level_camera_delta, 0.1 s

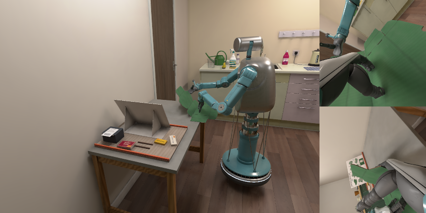R 280 597 1962, -28 -43 -86, -70 71 -13, 96, tips 15 -12 123, 21 105 124, 4 109 125. L 355 753 1779, -20 98 6, -19 2 -98, 66, tips 15 -6 124, 21 -86 126, 4 -87 125. Base. Camera 771, -2 37 93, 100 6 0

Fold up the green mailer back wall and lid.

R523483492509487508500t500500500i500501500m501495500 L501509498498500500501t501499500i502496500m500500500 B500500500
